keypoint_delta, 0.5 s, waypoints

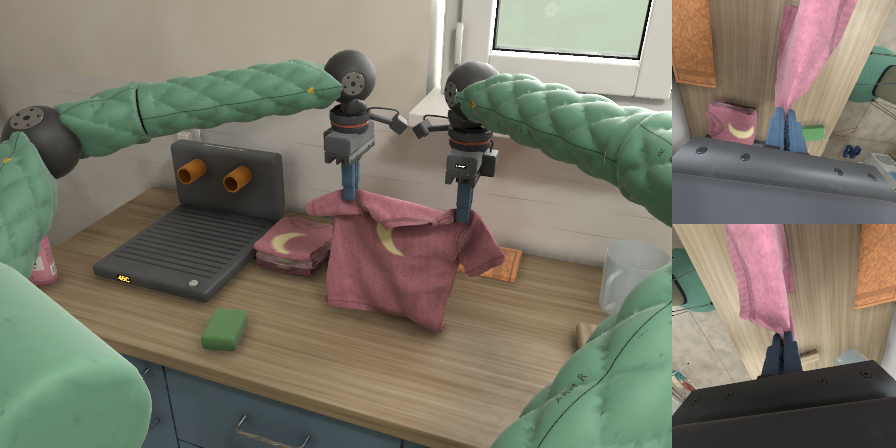R 204 477 925, 0 100 0, 38 0 92, 3. L 17 477 1016, 0 100 0, -43 0 -90, 4. Camera 744, -1 47 88, 100 2 0

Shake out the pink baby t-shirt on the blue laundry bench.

R507405502499500497504500504 L504405497501499506497499498
